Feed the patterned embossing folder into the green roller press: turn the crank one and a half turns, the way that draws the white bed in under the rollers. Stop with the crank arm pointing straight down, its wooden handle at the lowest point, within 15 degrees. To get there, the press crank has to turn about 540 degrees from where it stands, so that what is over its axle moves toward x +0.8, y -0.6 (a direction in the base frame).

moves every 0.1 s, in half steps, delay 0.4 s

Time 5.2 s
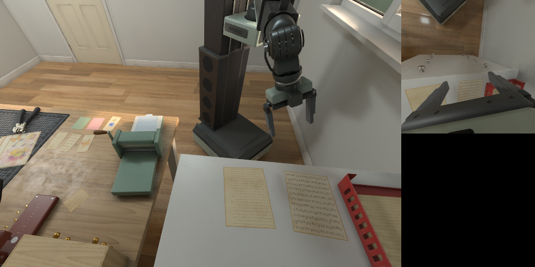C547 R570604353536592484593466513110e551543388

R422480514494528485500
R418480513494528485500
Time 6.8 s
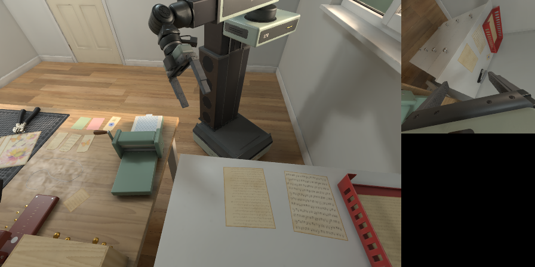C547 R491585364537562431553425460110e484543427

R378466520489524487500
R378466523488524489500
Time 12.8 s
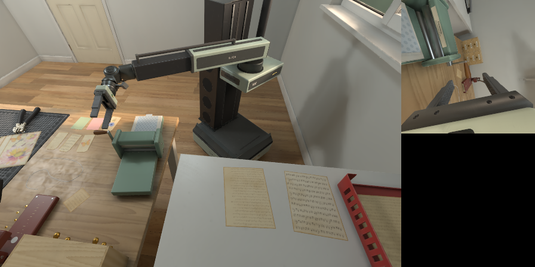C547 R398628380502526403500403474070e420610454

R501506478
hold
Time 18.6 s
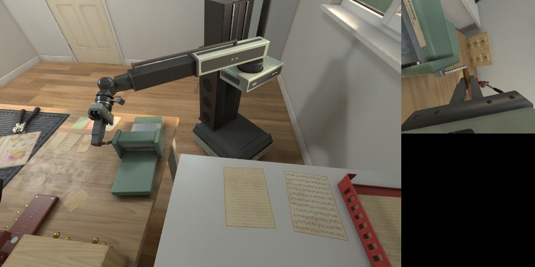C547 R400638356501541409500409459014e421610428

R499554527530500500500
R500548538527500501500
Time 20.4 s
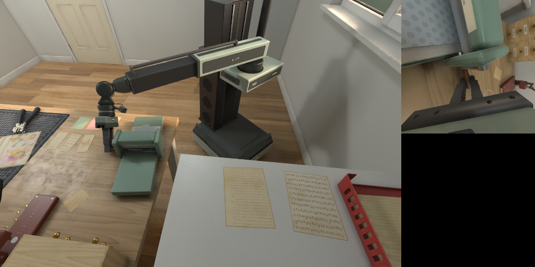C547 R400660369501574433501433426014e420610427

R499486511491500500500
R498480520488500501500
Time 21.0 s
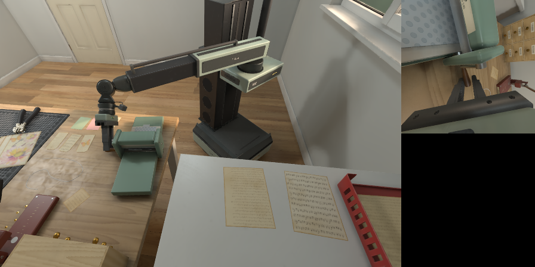C547 R400656371501569428501428431022e420610431

R499490506
hold
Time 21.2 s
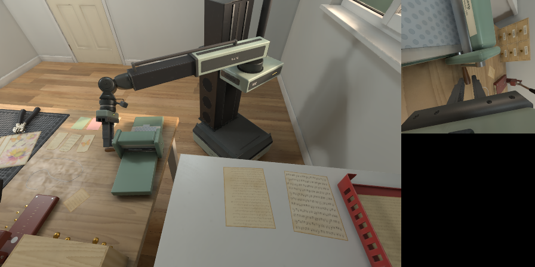C547 R400653374501565424501424435022e421610436

R500500500
R500498500500500500540
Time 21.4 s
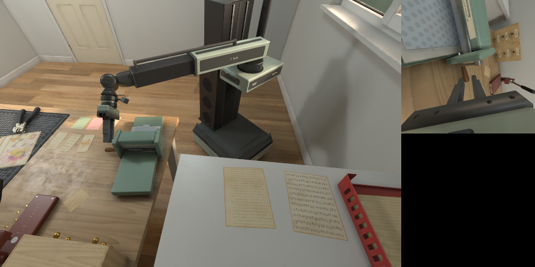C547 R400651376501560420501420440022e421610441

R495490504496500500540
R491478509489500499540
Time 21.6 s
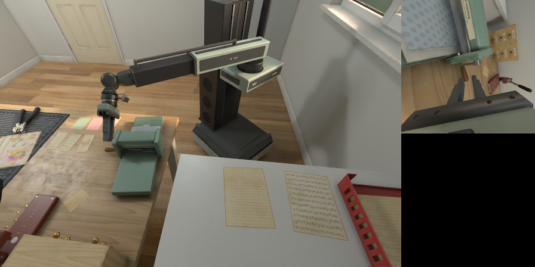C547 R400650376501560420501420440022e421610441

R487468516484500500540
R484460521479500500500
R480454524478500499500
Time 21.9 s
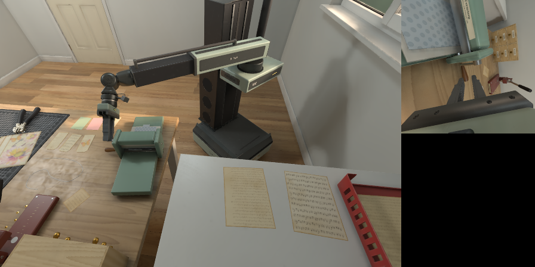C547 R400650376501560420501420440022e421610441

R480454524478500499500
R484460521482500499500
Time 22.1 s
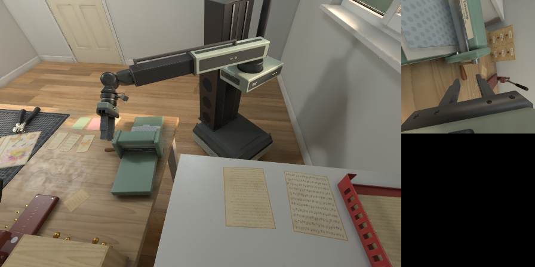C547 R399648377502557418501418443061e420610443

R489468517487500500500
R495482509491500500500
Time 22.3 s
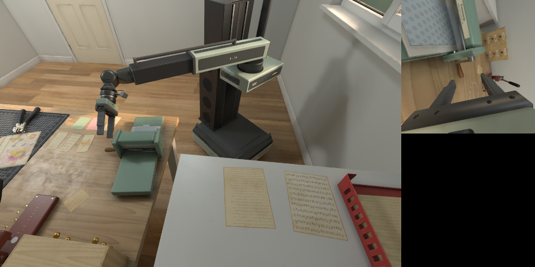C547 R396643380501549413501413451070e418610450

R498492504
hold
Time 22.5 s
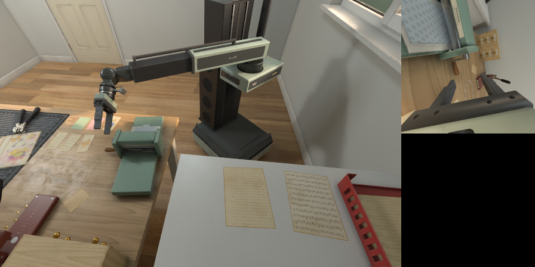C547 R394638383501542409501409458070e416610454

hold
hold
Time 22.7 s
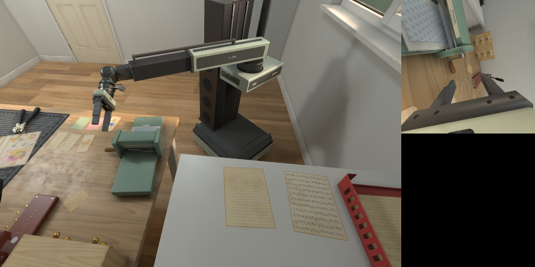C547 R393636384502538408501408462070e415610455

hold
hold
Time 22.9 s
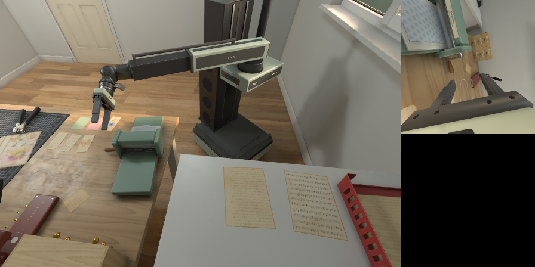C547 R393635384502537407501407463070e415610455

hold
hold
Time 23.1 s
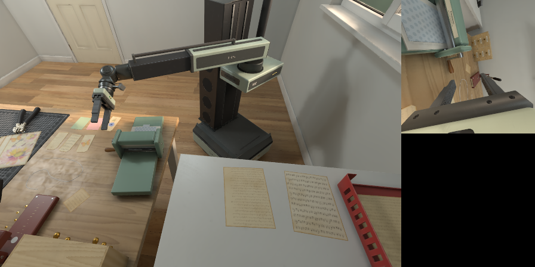C547 R393635384502537407501407463070e415610455

hold
hold
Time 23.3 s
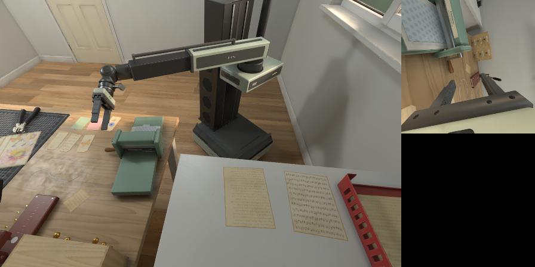C547 R393635384502537407501407463070e415610455

hold
hold
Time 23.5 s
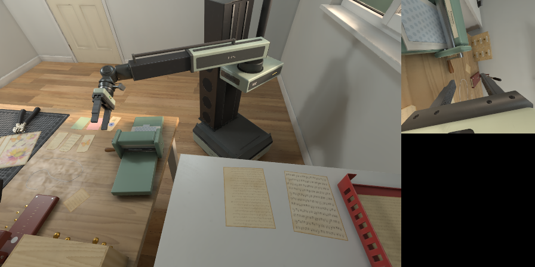C547 R393635384502537407501407463070e415610455

done
